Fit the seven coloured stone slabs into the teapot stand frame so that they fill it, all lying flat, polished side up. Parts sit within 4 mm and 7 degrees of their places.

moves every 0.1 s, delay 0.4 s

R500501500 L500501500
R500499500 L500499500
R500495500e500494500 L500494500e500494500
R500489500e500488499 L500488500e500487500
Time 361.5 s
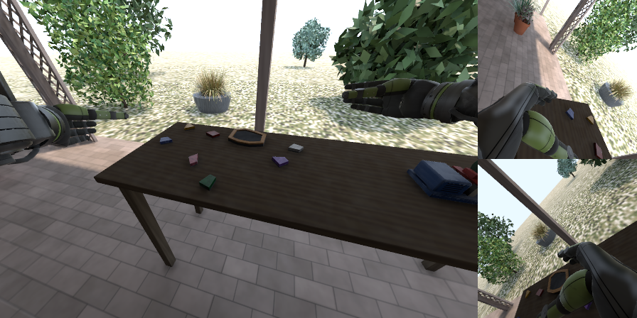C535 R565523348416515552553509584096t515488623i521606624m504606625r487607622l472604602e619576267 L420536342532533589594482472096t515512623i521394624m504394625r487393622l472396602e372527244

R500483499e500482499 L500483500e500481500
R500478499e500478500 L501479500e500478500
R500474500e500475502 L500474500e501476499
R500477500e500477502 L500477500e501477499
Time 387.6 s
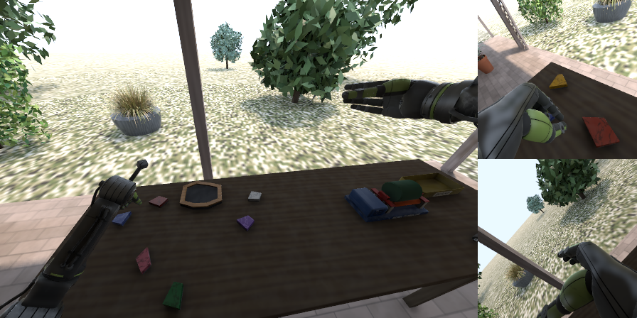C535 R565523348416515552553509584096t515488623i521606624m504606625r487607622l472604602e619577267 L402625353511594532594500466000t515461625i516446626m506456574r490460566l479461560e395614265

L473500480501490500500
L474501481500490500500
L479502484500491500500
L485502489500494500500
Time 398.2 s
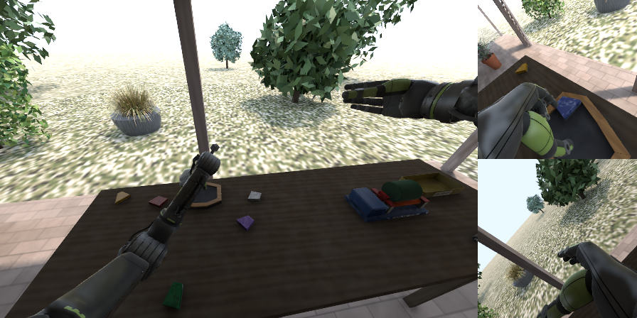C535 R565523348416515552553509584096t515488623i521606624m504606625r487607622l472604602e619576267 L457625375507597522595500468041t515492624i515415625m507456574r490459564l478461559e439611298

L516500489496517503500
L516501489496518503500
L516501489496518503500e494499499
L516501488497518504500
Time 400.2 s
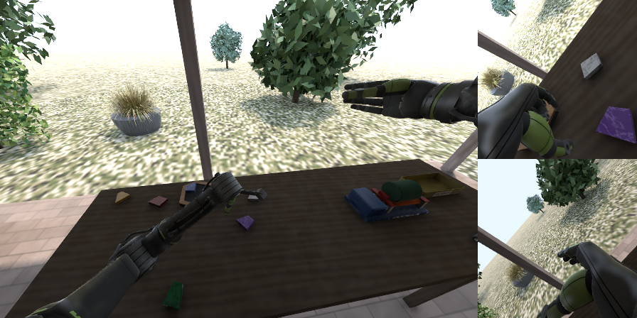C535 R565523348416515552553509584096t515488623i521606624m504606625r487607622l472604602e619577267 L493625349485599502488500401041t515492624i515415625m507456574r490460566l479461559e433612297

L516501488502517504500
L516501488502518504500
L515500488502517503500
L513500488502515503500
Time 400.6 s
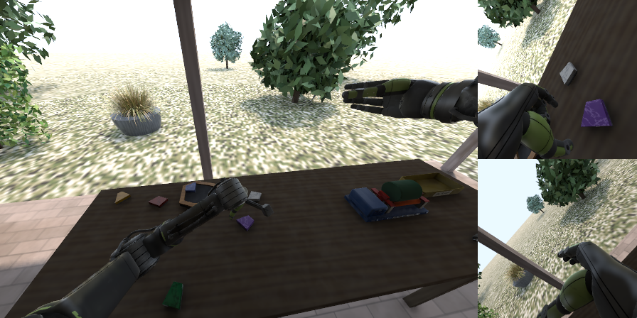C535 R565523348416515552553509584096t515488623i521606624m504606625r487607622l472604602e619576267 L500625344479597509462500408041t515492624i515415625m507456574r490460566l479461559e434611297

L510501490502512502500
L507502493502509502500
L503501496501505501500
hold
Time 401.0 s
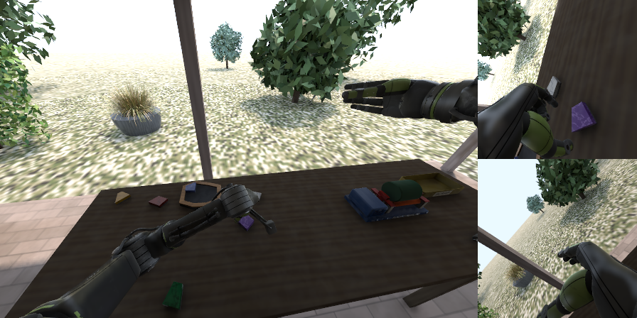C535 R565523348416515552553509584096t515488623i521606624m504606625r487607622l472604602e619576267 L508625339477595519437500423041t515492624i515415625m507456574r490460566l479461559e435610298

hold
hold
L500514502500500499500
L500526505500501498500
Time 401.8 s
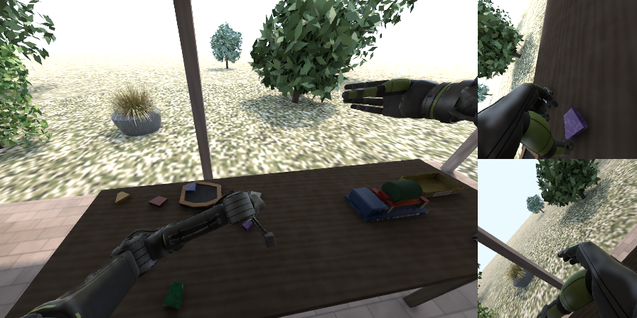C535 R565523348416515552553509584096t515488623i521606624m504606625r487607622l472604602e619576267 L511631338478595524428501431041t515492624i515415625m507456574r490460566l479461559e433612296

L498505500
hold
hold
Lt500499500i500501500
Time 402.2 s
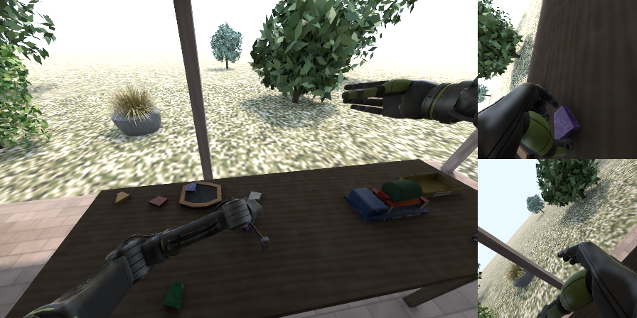C535 R565524348416515552553509584096t515488623i521606624m504606625r487607622l472604602e619577267 L510637339478595524428501431040t515491624i515415625m507456574r490460566l479461559e431613295

Lt500495500i500506500m500500499r500500499
L499501500i500505500m499500500r500500501
Lt500496500i499506500
Lt500496500i500505500r500500501
L500501499i500505500
Lt500496500i500505500m501500500
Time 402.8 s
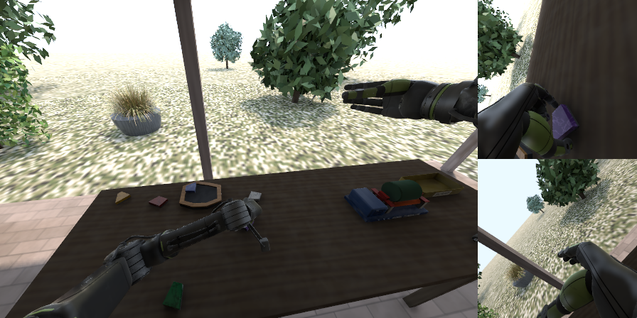C535 R565524348416515552553509584096t515488623i521606624m504606625r487607622l472604602e619577267 L510637339478595524428501431038t515490624i515417625m507456574r490460566l479461559e430613294

Lt500496500
Lt500497500r500500499
Lt501492499i501508499m500500498r500500497l500500499
Lt502487498i502513498m500500497l500500497
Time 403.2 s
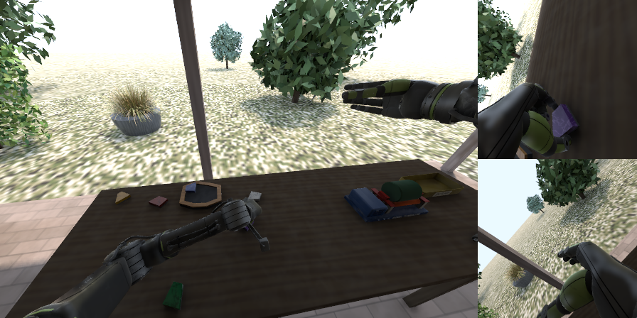C535 R565524348416515552553509584096t515488623i521606624m504606625r487607622l472604602e619577267 L510638340478595524428501431028t515484624i515425625m506456574r490460566l479461559e430613294

Lt501486498i502513498m500500497r500500497l501500497
Lt501485497i502515497m500500497r500500497
Li501515497m500500497r500500497l501499498
Lt501485498m500500497r500500497l500500498
Lm500500497r500500497l500500498
Lm500500497l500500498
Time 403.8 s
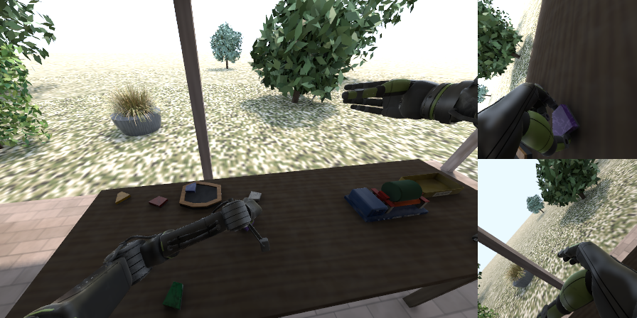C535 R565524348416515552553509584096t515488623i521606624m504606625r487607622l472604602e619577267 L510638340478595524428501431027t515483624i515426625m507456572r490460563l479460557e430613294

L499498499m500500497r500499497l500499498
L498489500
L496478503500501500500m500500497l500499498
L487473512500506500500
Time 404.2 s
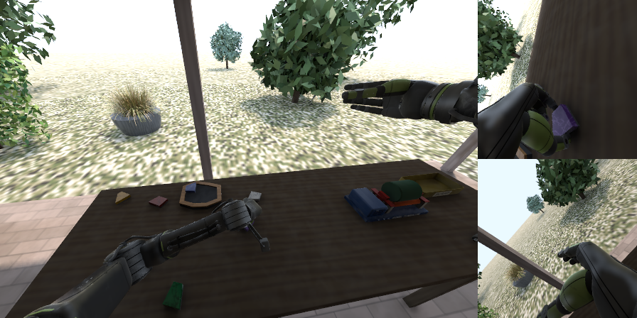C535 R565524348416515552553509584096t515488623i521606624m504606625r487607622l472604602e619577267 L510638340479595524428501431026t515483624i515426625m507456568r490460560l479460554e430613294

L476473522500511500500t500485497m500499498r500499499l500499499
L467481530500515500500
L462490535500517500500
L460496536500518500500r499498499
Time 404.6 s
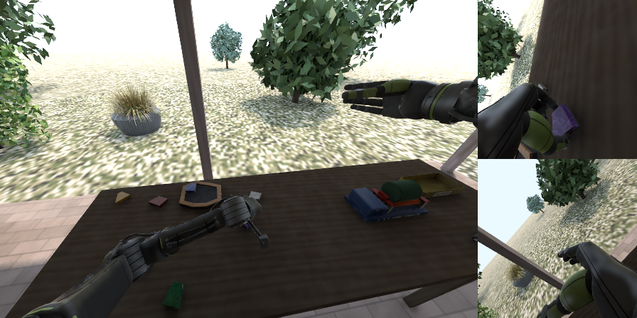C535 R565524348416515552553509584096t515488623i521606624m504606625r487607622l472604602e619577267 L509633340479595524427501431026t515483624i515426625m507456565r490459557l478459552e430612296

L460497537500518499500
L460499537500518499500
L460499537500518500500
L463499534500517500500
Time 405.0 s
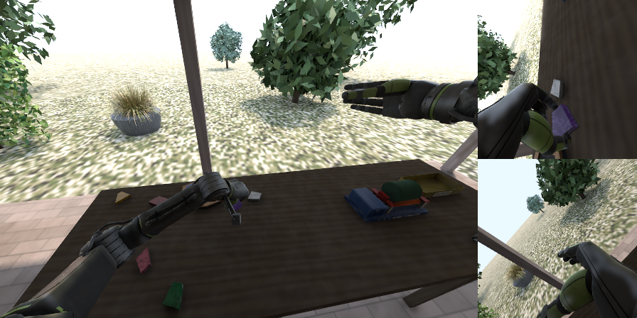C535 R565524348416515552553509584096t515488623i521606624m504606625r487607622l472604602e619577267 L494625355484594529413500451027t515482624i515426625m507455563r490458556l478458551e414601298

L467499530501516499500
L476506521501511500500
L487510511501506500500
L495507503500503500500
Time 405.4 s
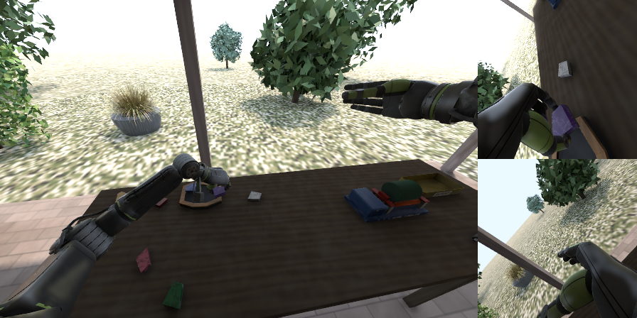C535 R565524348416515552553509584096t515488623i521606624m504606625r487607622l472604602e619577267 L478625372492594532403500475027t515482624i515426625m507455563r490457556l478458551e408594299

L499503500500501501500
hold
hold
hold
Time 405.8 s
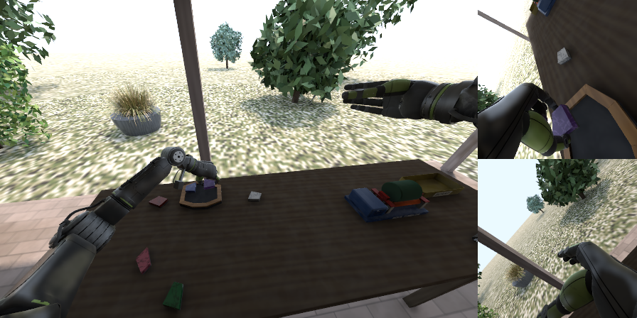C535 R565524348416515552553509584096t515488623i521606624m504606625r487607622l472604602e619577266 L469627380497594533401501488027t515482624i515426625m507455563r490457556l478458551e409593301

hold
L501502499
L502505499
L503506499499501499500
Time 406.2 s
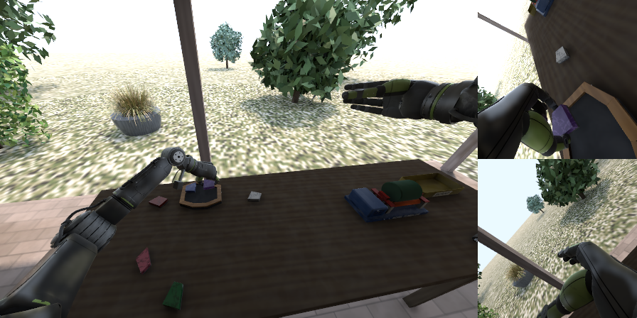C535 R565523348416515552553509584096t515488623i521606624m504606625r487607622l472604602e619577267 L469628381496594533401500489027t515482624i515426625m507455563r490457556l478458551e409593301

L503506500
L502507500
L500509499
L499509499
L500506499
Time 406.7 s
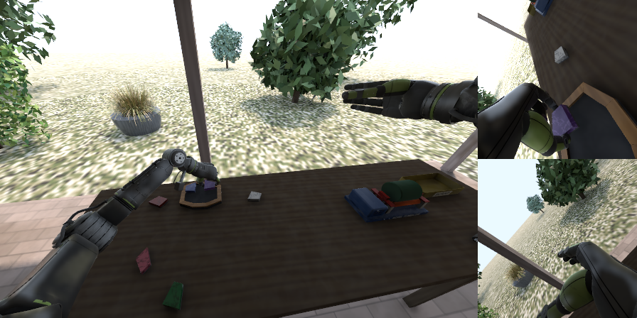C535 R565524348416515552553509584096t515488623i521606624m504606625r487607622l472604602e619577267 L470630381497595532401501490027t515482624i515426625m507455563r490457556l478458551e411593301

L501503500
L502502500
hold
hold
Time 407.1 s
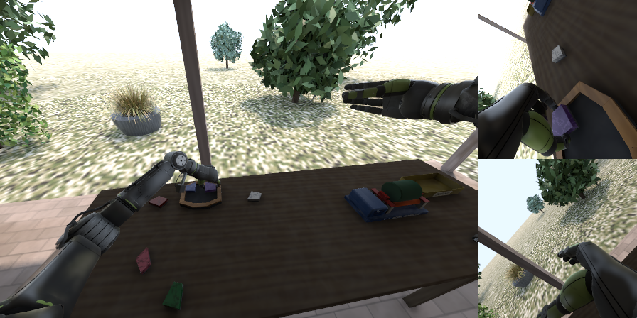C535 R565523348416515552553509584096t515488623i521606624m504606625r487607622l472604602e619577267 L470633381497595532401501490027t515482624i515426625m507455563r490457556l478458551e411595301

hold
L499500499500499500500
Lt500489498i501511498
Lt500496500i500504500
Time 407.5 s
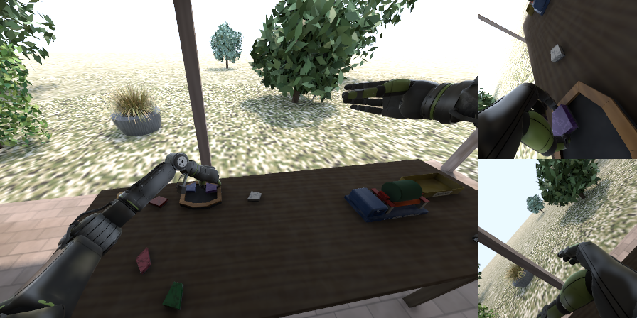C535 R565524348416515552553509584096t515488623i521606624m504606625r487607622l472604602e619577267 L471634381497595532401501490027t515482624i515426625m507455563r490457556l478458551e412595301

Lt500501500i500499500
Lt500503500i500497500
Lt500505500i500495500
hold
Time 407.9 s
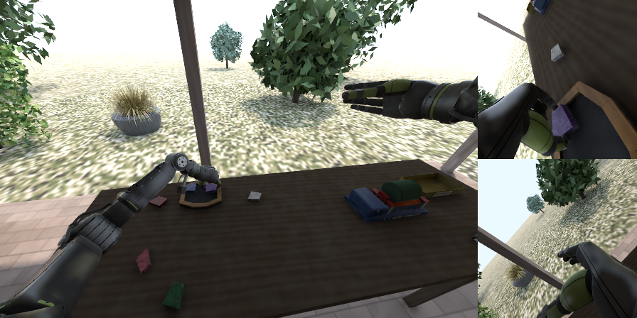C535 R565524348416515552553509584096t515488623i521606624m504606625r487607622l472604602e619577267 L471634381497595532401501489027t514483624i515426625m507455563r490457556l478458551e412595301

Lt500502500i500497500m500501503r500501502l500501501
Lm500501506r501503503l500500503
Lm500500507r500501505l500501503
Lm500500506r500501503l501502506
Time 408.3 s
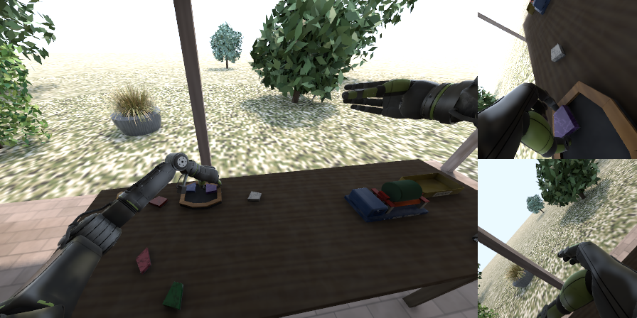C535 R565524348416515552553509584096t515488623i521606624m504606625r487607622l472604602e619577267 L471634381497595532401501489033t514487624i514421625m507455563r490457556l478458551e412595301

Lm500500505r500500502
Lm500500504r500499504l500500503
Lr500499504l500500502
hold
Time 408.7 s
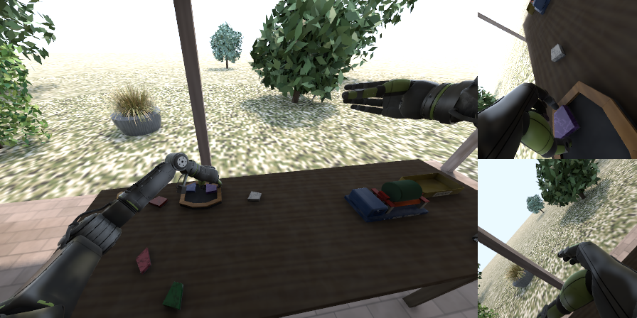C535 R565524348416515552553509584096t515488623i521606624m504606625r487607622l472604602e619577267 L471634381497595532401501489035t514488624i514420625m507456569r490459560l478459554e412595301

L502500500r500500502
L503500500r500501501
L504499500l501500501
L503499499t501499500
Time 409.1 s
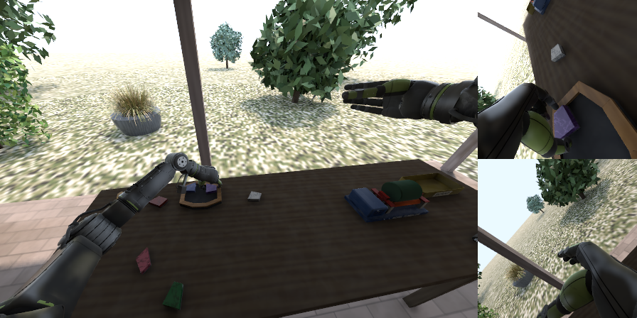C535 R565524348416515552553509584096t515488623i521606624m504606625r487607622l472604602e619577267 L471634381497595532401501489035t514488624i514420625m507456574r490458564l478460558e412595301

L502500499r500501501
hold
hold
L500500499
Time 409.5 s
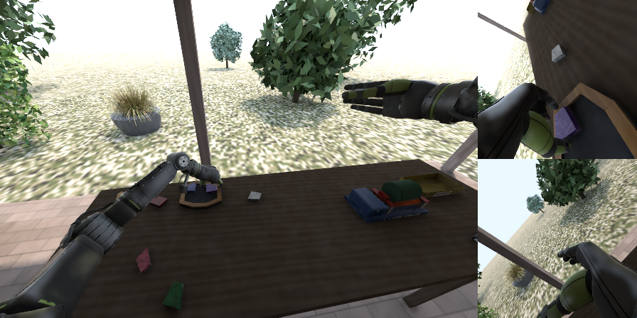C535 R565524348416515552553509584096t515488623i521606624m504606625r487607622l472604602e619577267 L472633381497595532401501489035t514488624i514420625m507456574r490459565l479461560e413595301

Lt501498500
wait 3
L500489499t501503500i501495500
L502479498
L515479494501505501500t500504500i500496500
L530487489501511501500
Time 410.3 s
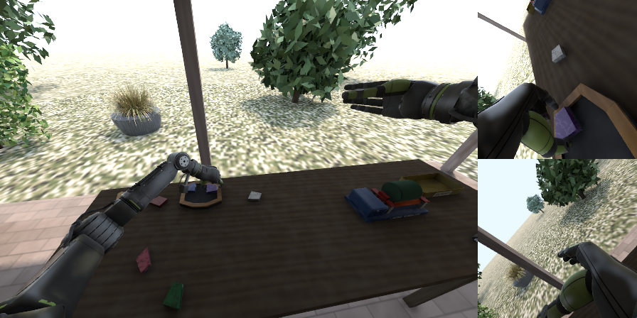C535 R565524348416515552553509584096t515488623i521606624m504606625r487607622l472604602e619577267 L473633382497595532401501489035t515488624i514420625m507456574r490460566l479461560e413595302

L542494486501514500500
L547498485501516500500
L548501484501517500500
L547501484501516499500
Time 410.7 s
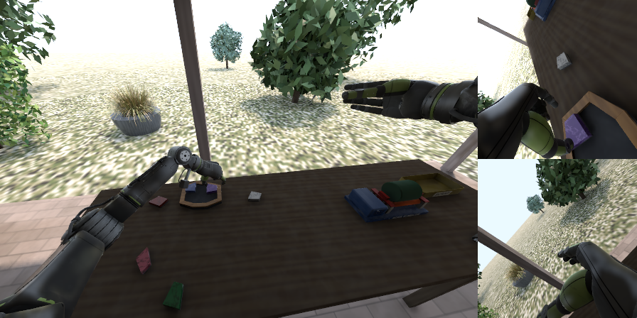C535 R565523348416515552553509584096t515488623i521606624m504606625r487607622l472604602e619577267 L479626379499594533400500497041t516492624i515415625m507456574r490460566l479461560e415593304

L545500485501515499500e526497509
L540500486501514500500
L532501489501512499500
L523501492501509499500
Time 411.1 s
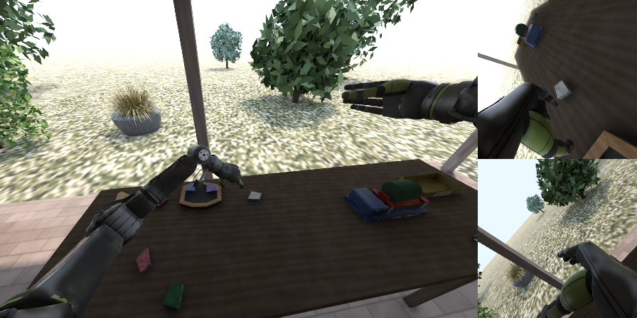C535 R565524348416515552553509584096t515488623i521606624m504606625r487607622l472604602e619577267 L498625373506594534402500518041t516492624i515415625m507456574r490460566l479461560e423593307

L512501495
hold
hold
hold
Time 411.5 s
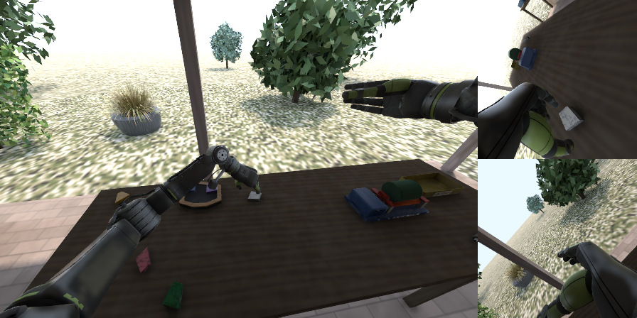C535 R565523348416515552553509584096t515488623i521606624m504606625r487607622l472604602e619576267 L514625368513593533407500537041t516492624i515415625m507456574r490460566l479461560e434592310

L502507502
L505514504500501500500
L507517504
L507516504500501499500
L504516504
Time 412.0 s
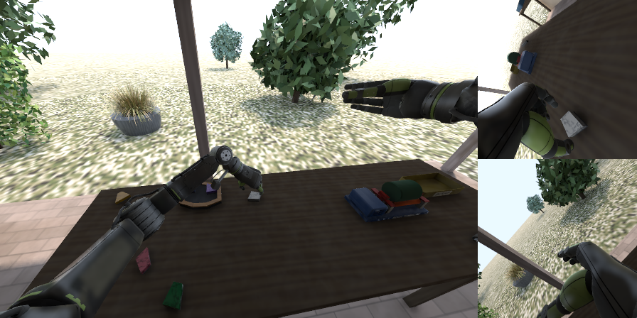C535 R565523348416515552553509584096t515488623i521606624m504606625r487607622l472604602e619577267 L516625367514593534408500539041t516492624i515415625m507456574r490460566l479461560e437592311

L502516504t499498500i500501500
L501513504t499499500
L501509503t500499500
L501505501t500495500i500505500r500500499l500500499
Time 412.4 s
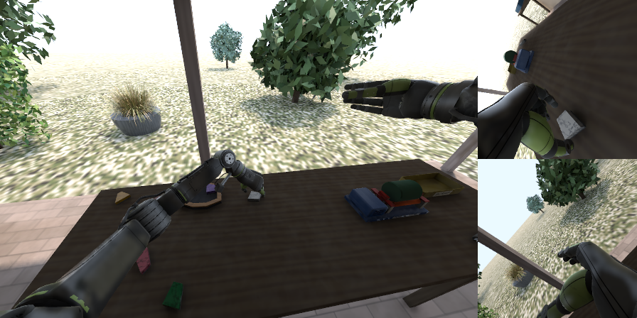C535 R565523348416515552553509584096t515488623i521606624m504606625r487607622l472604602e619576267 L519632369515593533408501540041t516492624i515415625m507456574r490460566l479461560e442593310

L500502500t501500500i500501500
Lt500494500i500506500
Lt500501500i500499500r500500501
Lt500496500i500505500r500500501l500500501
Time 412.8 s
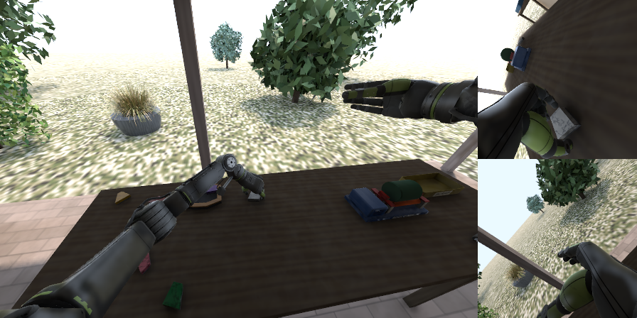C535 R565523348416515552553509584096t515488623i521606624m504606625r487607622l472604602e619576267 L520637371515593533408501540040t515491624i515416625m507456574r490460566l479461560e445594310

Lt500496500i500505500
Li500505500
Lt500496500i500505500
Lt500496500i500501500
Li501505499r500500499l501500499
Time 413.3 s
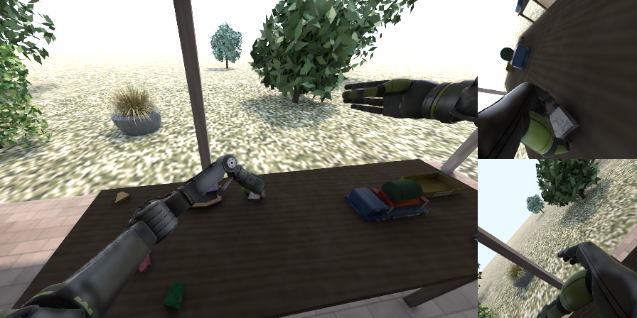C535 R565523348416515552553509584096t515488623i521606624m504606625r487607622l472604602e619577267 L520638371515593533408501540035t515487624i515420626m507456574r490460566l479461559e445594310

Lt500491499i501511498m500500497r500500497l501500497
Lt501486498i502516497
Li501514498m500500497r500500497
Lt501484497i502515497m500500497r500500497l500500498
Lm500500497r500500497l500500498
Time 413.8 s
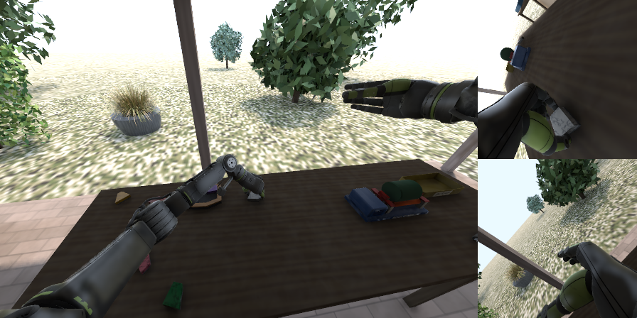C535 R565523348416515552553509584096t515488623i521606624m504606625r487607622l472604602e619577267 L520638371515593533408501540028t515483625i515425625m507456574r490460566l479461559e445594310

Lt501485497m500500497r500500497l501500498
Lm500500497r500500497l501499498
L499499499
L499490499m500500497r500499497l500500498
L496480499500499500500m500500497l500500498
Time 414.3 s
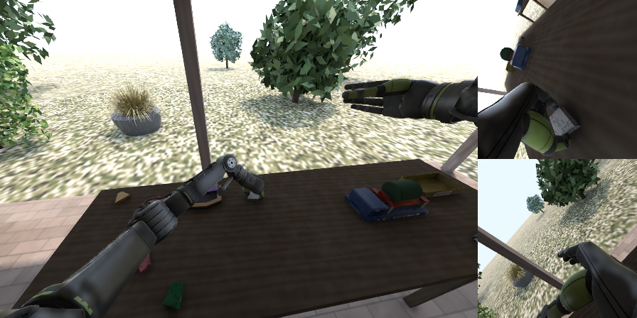C535 R565523348416515552553509584096t515488623i521606624m504606625r487607622l472604602e619577267 L520638371515593533408501540027t515482624i515426625m507456568r490460561l479460555e445594310

L485474499500495500500
L472474497500492500500
L461480497500489500500m500499499r499499499l500499499
L455488497500487500500
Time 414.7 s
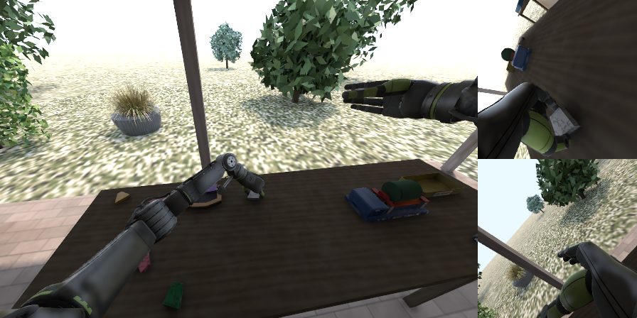C535 R565523348416515552553509584096t515488623i521606624m504606625r487607622l472604602e619576267 L520635371515593533408501540027t515483624i516426625m507456565r490460558l479460553e444594310

L453494497500486501500e457502487
L453498497500485501500r500498499l500499499e458501485
L452500496500485500500
L453501496500486500500
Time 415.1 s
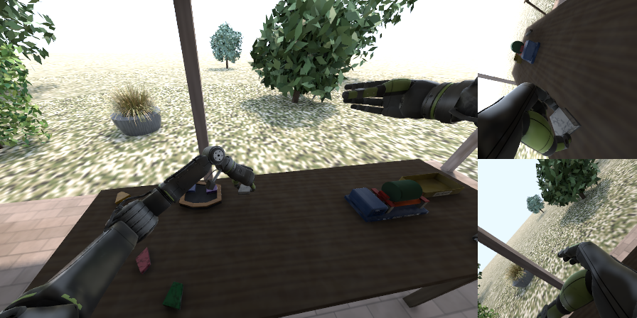C535 R565523348416515552553509584096t515488623i521606624m504606625r487607622l472604602e619577267 L507625371511593535404501527027t515483624i516426625m507455563r490459557l479459552e432593309

L456500497500487500500
L461501498500488500500
L472506498500491501500
L485510498500495501500
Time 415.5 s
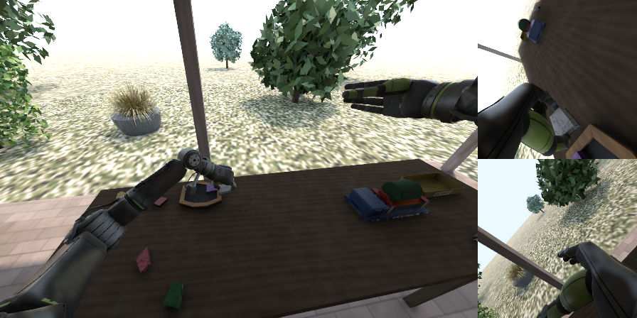C535 R565523348416515552553509584096t515488623i521606624m504606625r487607622l472604602e619576267 L486624370502593537400500505027t515483624i516426625m507455563r490457556l478458551e414594303

L494508499
hold
hold
hold
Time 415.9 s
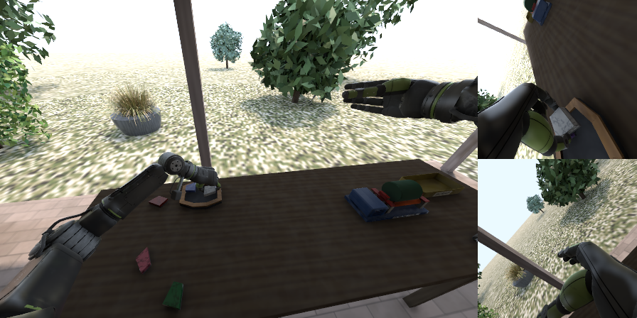C535 R565523348416515552553509584096t515488623i521606624m504606625r487607622l472604602e619576267 L471626370496593536401500489027t515483624i516426625m507455563r490457556l478458551e402594295

Lt502485497
hold
L501500499
hold
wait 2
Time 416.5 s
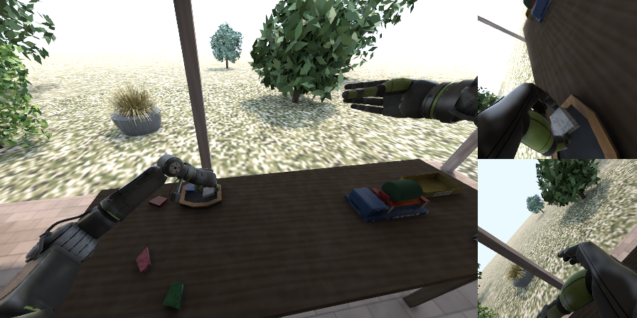C535 R565523348416515552553509584096t515488623i521606624m504606625r487607622l472604602e619576267 L470627370496593536401500489027t516483624i516426625m507455563r490457556l478458551e402595295

L502502498501501499500
L503506497
L502508498501501499500
L501508499
L500507500
